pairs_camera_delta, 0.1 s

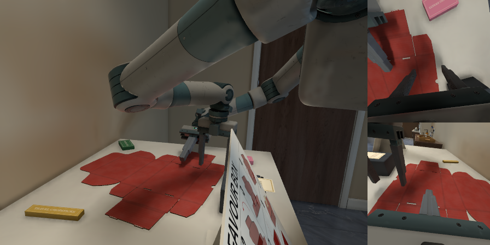R -3 139 926, -38 63 -67, -91 -11 41, 0. L 109 152 842, -6 97 25, 90 16 -40, 85. Base. Camera 393, 2 -97 -23

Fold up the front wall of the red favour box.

R: position x=+1 y=+4 z=+1 | L: position x=+0 y=+3 z=+1 rotation rx=-0.1 ry=+0.1 rz=+0.0 | base forward=+0 left=+0 turn_left=+0.0
